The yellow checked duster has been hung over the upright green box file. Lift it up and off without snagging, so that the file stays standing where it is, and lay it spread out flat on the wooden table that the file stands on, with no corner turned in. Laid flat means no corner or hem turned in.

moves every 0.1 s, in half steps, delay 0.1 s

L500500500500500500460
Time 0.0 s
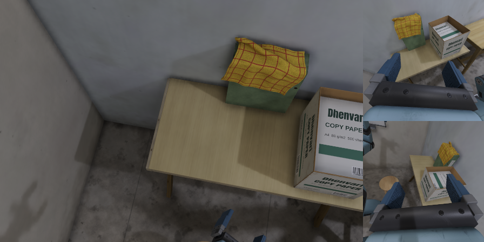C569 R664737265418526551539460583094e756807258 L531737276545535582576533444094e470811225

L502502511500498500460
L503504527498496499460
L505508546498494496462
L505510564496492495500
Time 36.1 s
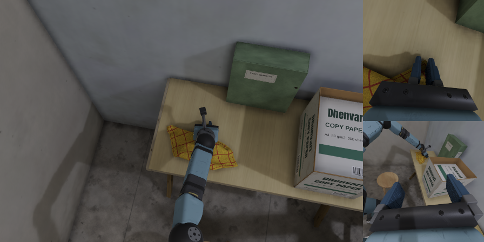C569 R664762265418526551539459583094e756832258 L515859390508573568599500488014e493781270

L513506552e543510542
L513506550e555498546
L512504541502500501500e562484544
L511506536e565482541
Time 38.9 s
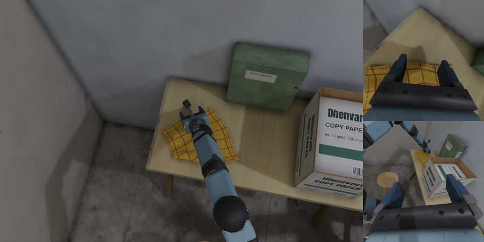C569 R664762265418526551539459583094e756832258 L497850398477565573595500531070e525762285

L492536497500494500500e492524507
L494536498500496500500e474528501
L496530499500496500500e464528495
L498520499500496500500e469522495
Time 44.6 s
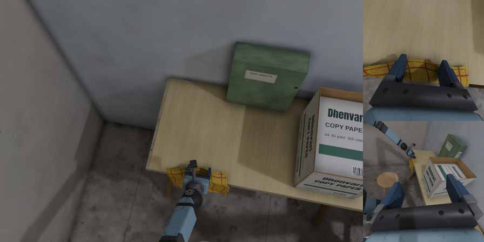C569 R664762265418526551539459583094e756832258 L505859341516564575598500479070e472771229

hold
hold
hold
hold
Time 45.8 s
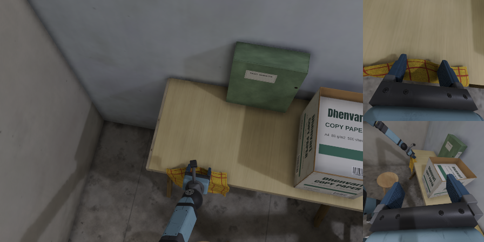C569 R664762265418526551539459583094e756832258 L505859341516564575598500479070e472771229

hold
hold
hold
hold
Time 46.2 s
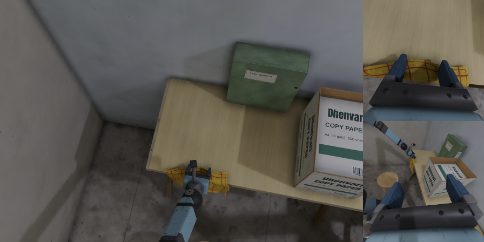C569 R664762265418526551539459583094e756832258 L505859341516564575598500479070e472771229

hold
hold
hold
hold
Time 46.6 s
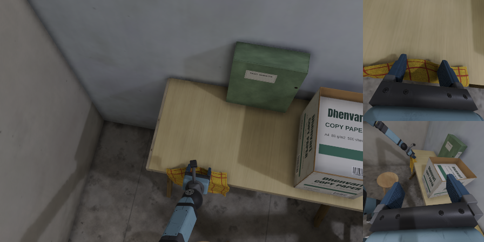C569 R664762265418526551539459583094e756832258 L505859341516564575598500479070e472771229

hold
hold
hold
hold
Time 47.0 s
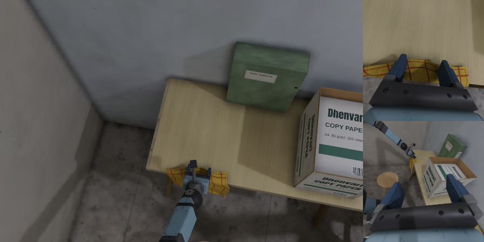C569 R664762265418526551539459583094e756832258 L505859341516564575598500479070e472771229

hold
hold
hold
hold
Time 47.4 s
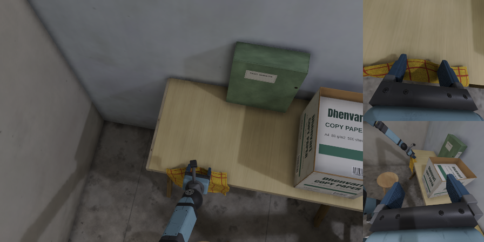C569 R664762265418526551539459583094e756832258 L505859341516564575598500479070e472771229

hold
hold
hold
hold
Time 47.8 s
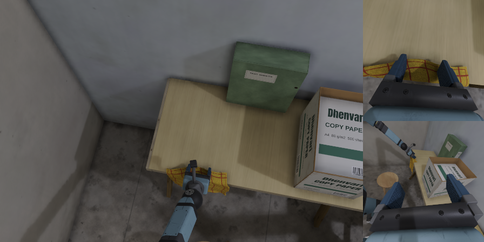C569 R664762265418526551539459583094e756832258 L505859341516564575598500479070e472771229

hold
hold
hold
hold
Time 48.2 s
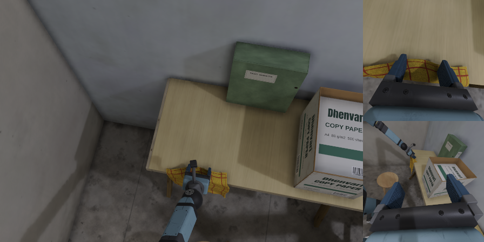C569 R664762265418526551539459583094e756832258 L505859341516564575598500479070e472771229

L504508515
L508508533
L512506551
L515506564
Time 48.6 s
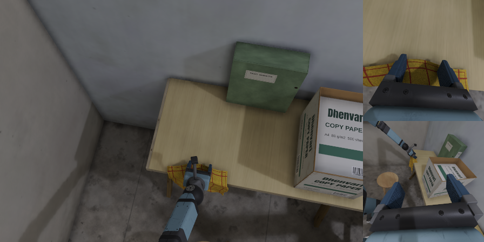C569 R664762265418526551539459583094e756832258 L506859346516564575598500479070e473771233

L516506569501500498500
L517506570
L517506570
L517506570501500498500
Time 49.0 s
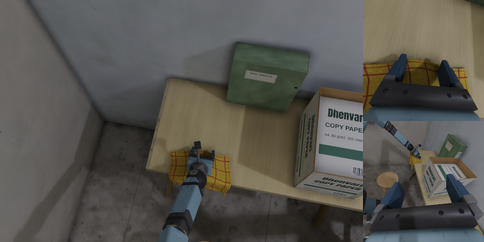C569 R664762265418526551539459583094e756832258 L510859361516564576598500479070e480771246

L517506570
L517506570
L520506570
L519506572501500498500
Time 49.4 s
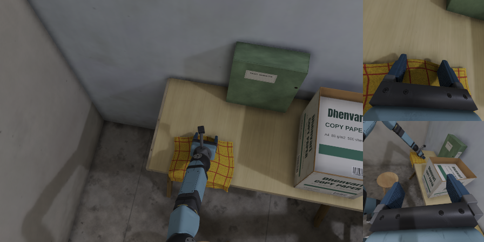C569 R664762265418526551539459583094e756832258 L514859376516563576598500479070e490770261

L517508570503500500500
L517506570e559512559
L519506569
L518508566
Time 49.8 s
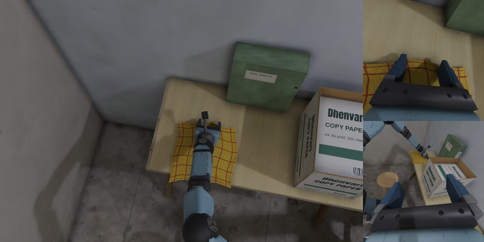C569 R664762265418526551539459583094e756832258 L517859392516562577598500480070e503770275

L515508554501500498500
L511506538
L506506519
hold
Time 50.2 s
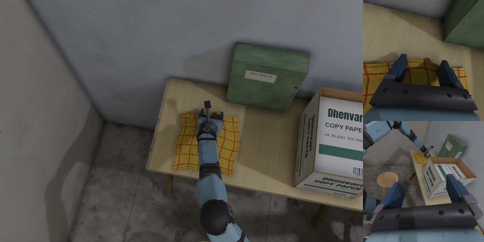C569 R664762265418526551539459583094e756832258 L520859401516562577598500480070e516772284

L500506503
hold
L502504501
L500490500
L500470497
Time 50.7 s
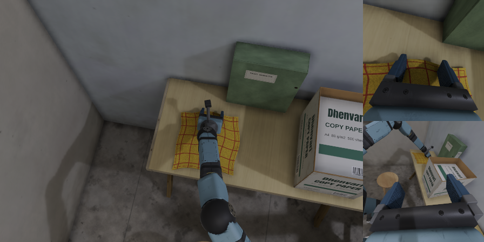C569 R664762265418526551539459583094e756832258 L520859402516562577598500480070e517772285

L499446494
L497432488
L496430475
L491432461e491434458
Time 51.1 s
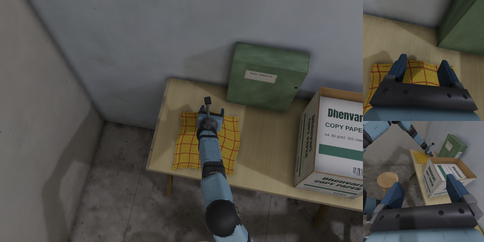C569 R664762265418526551539460583094e756832258 L520846400516561577598500479070e520763283

L489430444e480430443
L487426430e479426432
L486426425
L485426426
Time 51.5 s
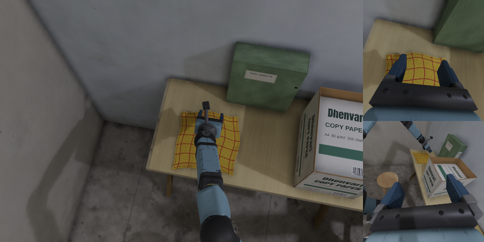C569 R664762265418526551539460583094e756833258 L517830386516561577598500480070e516748270

L485428426
L487430428
L488436436e507444433
L489448447e500460440
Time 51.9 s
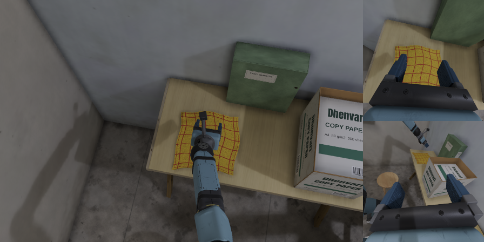C569 R664762265418526551539460583094e756832258 L514814370516561577598500480070e515732254

L491464461e501472456
L495476474e503480470
L497486488e504490485
Le502496497
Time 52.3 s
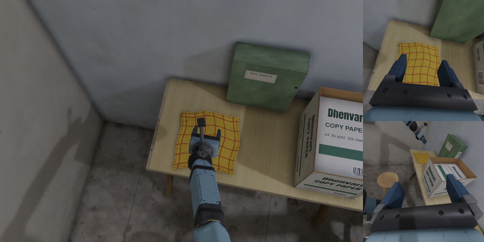C569 R664762265418526551539460583094e756832258 L512807362516561577598500480070e515725243

hold
hold
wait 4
L501500498
hold
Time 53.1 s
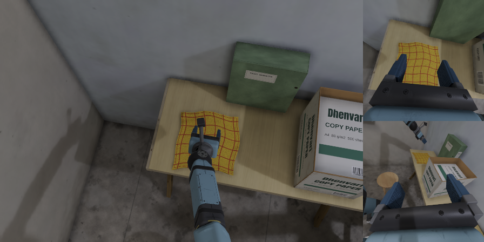C569 R664762265418526551539460583094e756832258 L512807362516562577598500479070e515725243

L500500500
hold
hold
hold
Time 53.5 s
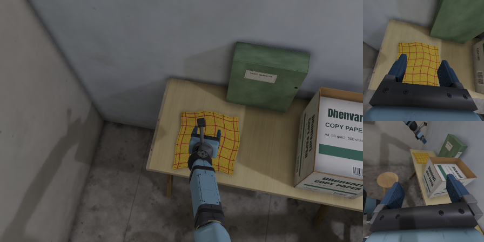C569 R664762265418526551539460583094e756832258 L512807362516562577598500479070e515725243

hold
hold
hold
hold
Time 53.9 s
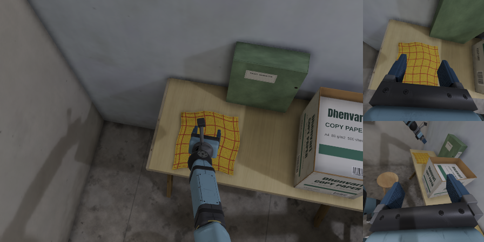C569 R664762265418526551539460583094e756832258 L512807362516562577598500479070e515725243

done
